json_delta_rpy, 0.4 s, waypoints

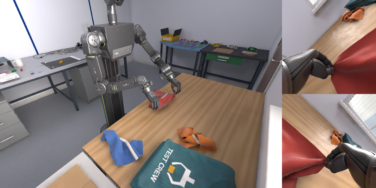R 484 -78 843, 8 -1 -100, 99 -11 8, 0, tips 14 37 102, 17 48 105, 3 50 105, -11 44 103, -23 45 92. L 506 173 842, 8 0 -100, -100 0 -8, 0, tips 14 -36 103, 18 -49 105, 4 -48 105, -10 -44 102, -23 -45 92. Base. Camera 886 -680 1412, -55 63 -54, 76 64 -3

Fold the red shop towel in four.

{"right": {"position": {"x": 12.6, "y": 4.1, "z": 57.6}, "rotation": {"roll": -0.3, "pitch": -6.9, "yaw": 4.8}, "thumb": {"thumb_x": 1.0, "thumb_y": 10.5, "thumb_z": -4.6}, "index": {"index_x": -0.2, "index_y": -8.9, "index_z": -3.2}, "middle": {"middle_x": 0.3, "middle_y": -4.1, "middle_z": -1.8}, "ring": {"ring_x": 0.0, "ring_y": -0.2, "ring_z": 0.0}, "little": {"little_x": 0.1, "little_y": -0.1, "little_z": 0.0}}, "left": {"position": {"x": 3.4, "y": 8.0, "z": 57.8}, "rotation": {"roll": 0.1, "pitch": -6.8, "yaw": -4.7}, "thumb": {"thumb_x": -0.1, "thumb_y": -10.8, "thumb_z": -4.7}, "index": {"index_x": -0.6, "index_y": 9.2, "index_z": -3.3}, "middle": {"middle_x": -0.5, "middle_y": 3.1, "middle_z": -1.1}, "ring": {"ring_x": 0.0, "ring_y": 0.1, "ring_z": 0.0}, "little": {"little_x": 0.0, "little_y": 0.1, "little_z": 0.0}}, "base": {"forward": 0.1, "left": 0.0, "turn_left": 0.0}}
